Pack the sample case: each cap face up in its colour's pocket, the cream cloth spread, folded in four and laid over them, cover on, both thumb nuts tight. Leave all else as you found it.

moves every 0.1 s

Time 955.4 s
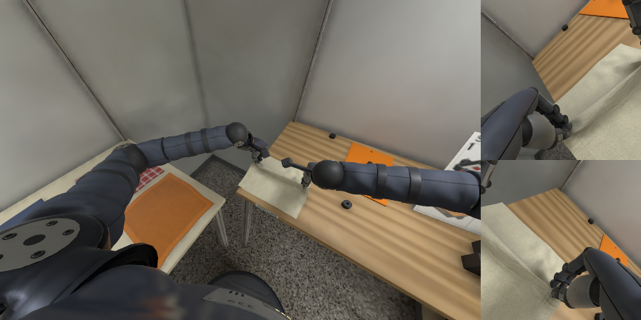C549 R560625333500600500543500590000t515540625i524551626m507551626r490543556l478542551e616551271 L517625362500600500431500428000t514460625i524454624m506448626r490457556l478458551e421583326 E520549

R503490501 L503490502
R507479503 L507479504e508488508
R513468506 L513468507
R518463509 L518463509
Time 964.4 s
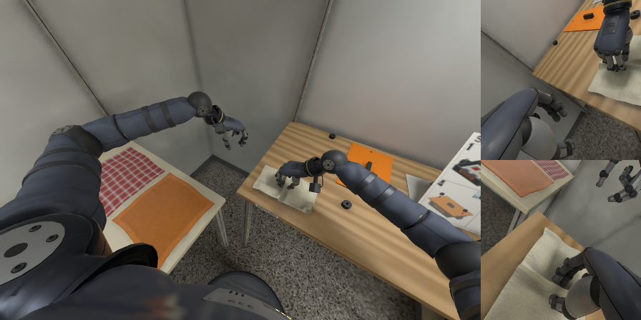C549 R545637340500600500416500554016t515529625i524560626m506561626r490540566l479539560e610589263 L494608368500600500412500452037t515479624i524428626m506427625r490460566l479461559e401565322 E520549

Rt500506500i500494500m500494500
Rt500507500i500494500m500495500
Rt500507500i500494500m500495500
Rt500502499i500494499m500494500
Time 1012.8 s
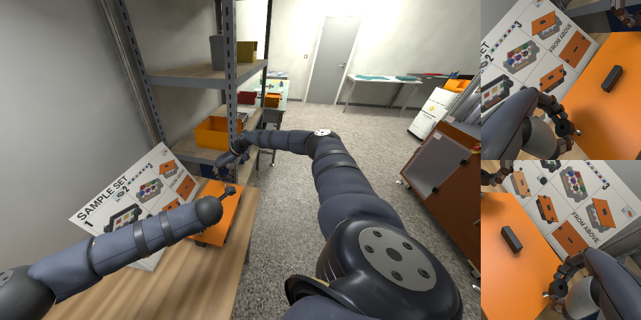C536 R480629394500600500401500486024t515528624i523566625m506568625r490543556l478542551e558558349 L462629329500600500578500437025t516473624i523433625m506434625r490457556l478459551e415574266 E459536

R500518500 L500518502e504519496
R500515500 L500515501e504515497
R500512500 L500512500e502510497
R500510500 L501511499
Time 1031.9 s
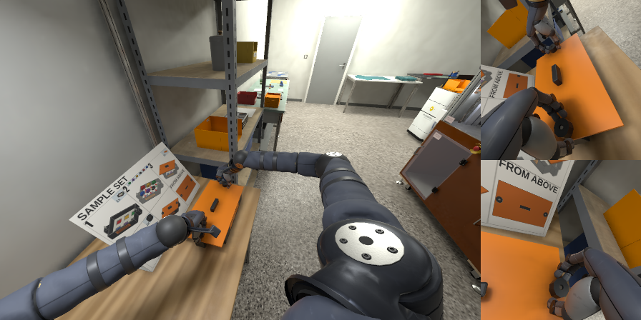C536 R480639394500600499429501571033t515523624i524571625m506572625r490540564l479538557e568573343 L462639329500600500495500400034t515477624i524429625m506428625r490460565l479461557e400584252 E459536

R500500500500465500500r500500502 L500500501500464500500r500500501l500500502e521512512
R500499501500466500500 L500500501500465500500
R500499501500465501500l500500501 L500500500500465500500
R500500500500462501500 L500501500499463501500
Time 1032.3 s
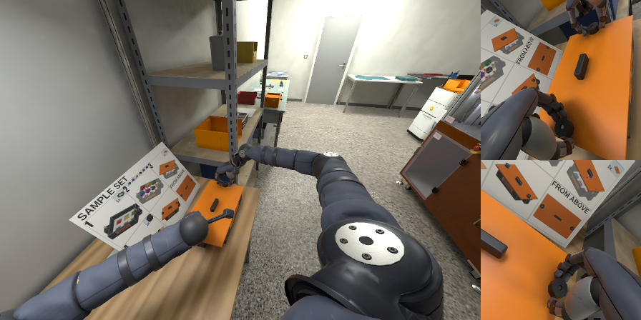C536 R480639394500600500402501521033t515523624i524571625m506572625r490540566l479538559e566574344 L462639329501600500552500414034t515478624i524429625m506428625r490460566l479461559e409589256 E459536

R499499499500461501500t500501500i500498500m500498500 L500500500499462501500t500499500m500501500e533508517
R499499499500470500500t500504500i500495500m500495500l500501501 L500500500500471500500t500496500i500503500m500505500
R500500499500485500500 L500501500500486500500
R500500499500507500500t499504500i500496500m500495500 L500500499500507500500t500496500m500505500
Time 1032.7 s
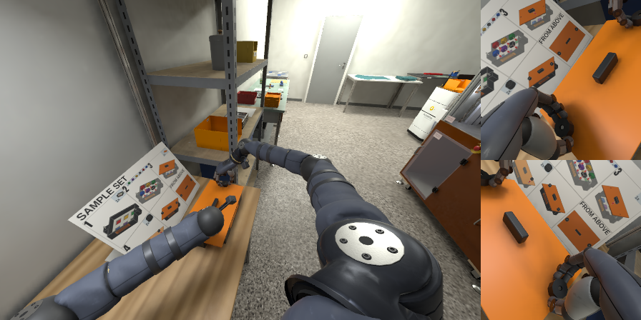C536 R480639394500600500401500488027t516525624i524567625m506568626r490540566l479539560e558577345 L462639329500600500576500435028t515475624i524431625m506431625r490460566l479461559e419592261 E459536

R500500499500527499500t500502499i499499499m500499499 L500500499500527500500t500497500i500503501m500499500
R500500499501537499500t500508498i499497499m500497498r500500498l500500498 L500500498500537500500t500498499i500500501m500502499e468488487
R500500499501537500500t502513497i499495499m500494498r500500497 L500500499500538500500t500493498i500502499m500504498r500500498l500500499
R500499499500535501500i499494499m500493498l501500497 L500499500500536500500t501489497i499505498m500508497r500500497l501500497
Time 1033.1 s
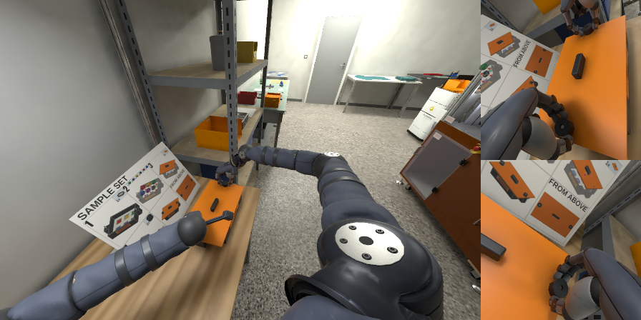C536 R480639394501600500407501537025t514527624i524566625m506568625r490540564l479539558e567574344 L462639330500600500534500406026t515473624i524432625m506432625r490460565l478461558e408588256 E459536

R500499500500535501500t503513497r500500497 L501499500500534500500t501488497i499506498
R500500500500535500500i499493498m500492497r500500497l501501497 L501499499500535499500r500500497e479486489
R500499499500536500500e497508499 L501499499500536499500m500507498r500500497l500500498
R499499499500538500500r500500497l500500498 L501499499500537499500l500500498e484480494
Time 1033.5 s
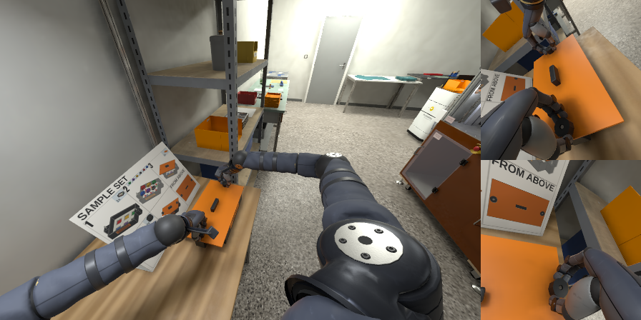C536 R480639394501600500438501579024t515527624i524566625m506568625r490540560l479540555e568574343 L462639329500600499483499401025t515472624i523432625m506432625r490460561l479460555e399583251 E459536

R500499500500538501500l500500498 L502499499500537500500t500489497r500500497l500499498e488476499
R500499500500537500500r500501497l500500498 L502499499500536500500
R500499500500536500500 L501499498500535499500r500499497l500499498
R500499499500535500500l500501498 L501499499500535499500
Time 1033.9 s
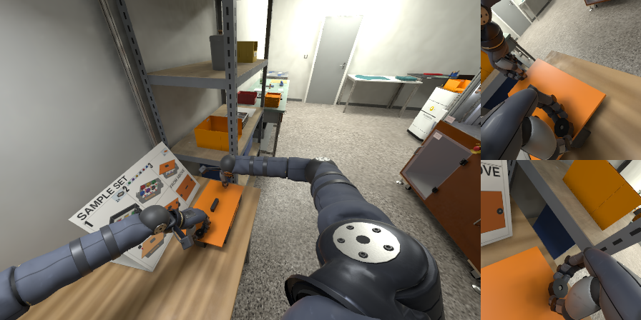C536 R480639394499600500487500599024t515527624i524566625m506567625r491541558l479540553e562579344 L462639329500600499436499423025t514472624i523433625m506432625r490459558l479459553e396574251 E459536

R500499499500535499500e472508504 L501499499500535499500
R500499499500536499500r499501499 L501499499500535500500t502488497r499499499l500499498
R501499499500538499500 L502499499500538500500e519520509
R501499499500543500500 L501499498500544499500
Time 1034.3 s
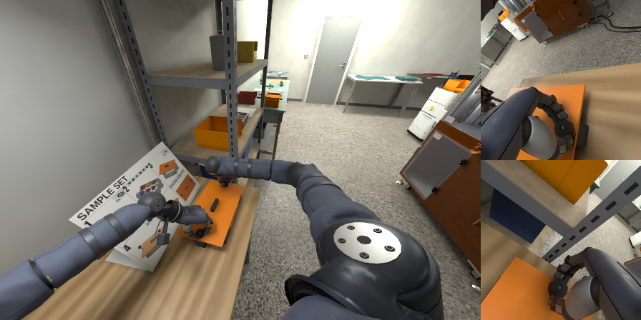C536 R480639394500600500540500592024t516527624i524566625m506567625r490542557l478541551e549583345 L462639329499600500405499468025t515473624i523433625m506433625r490458557l478458551e401579255 E459536

R501499499500545500500r500502499l500501499e456508500 L501499498500546499500r500499499
R501499499500530499500 L502499498500530499500
L502498498500512500500
R501498498500502500500
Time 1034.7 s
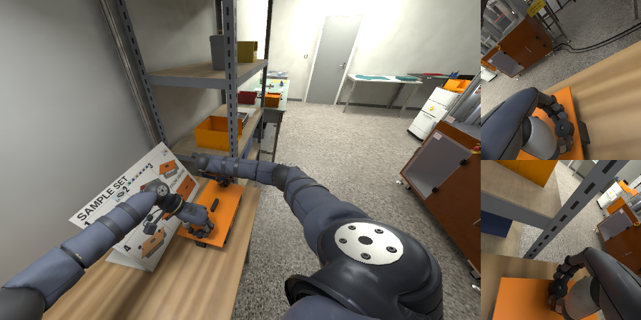C536 R480639394500600500569500572024t516527624i524566625m506567625r490543556l478542551e537585345 L462639329501600500400501503025t515473624i523433625m506433625r490458556l478458551e411581261 E459536

hold
hold
R500499498500494500500t501510498i499495499m500495499 L502499498500494501500t500490498i500503500m500504499r500499500
R500499498500486500500t500503500i500498500m500498500 L502499498500486501500t500497500i500501500m500501500r500499500
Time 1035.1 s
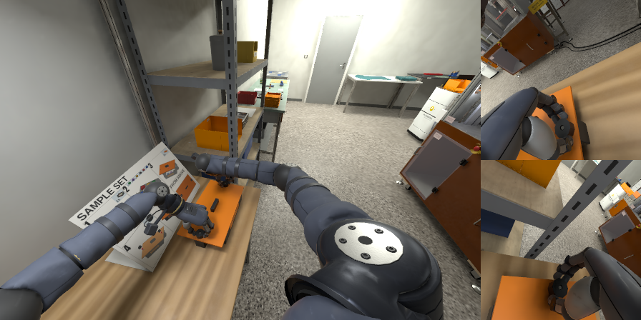C536 R480639394500600500565500576024t516527624i524566625m506567625r490543556l478542551e538585345 L462639329500600500400500497025t515474624i523434625m506433625r490457556l478458551e410581260 E459536

R500499498500473500500t500499500i500501500m500501500 L501499498500473500500t500501500i500499500m500499500r500501500
R500499499500461500500t499497500i500502500m500502500e537490501 L501500498500461500500t501501500i500497500m500498500r500501500
R501499499500457500500t499497499i500502499m500503499 L501500498500456500500t502501500i500497500m500497500
R500499499500459500500t499498500 L501500498500458500500e480500482
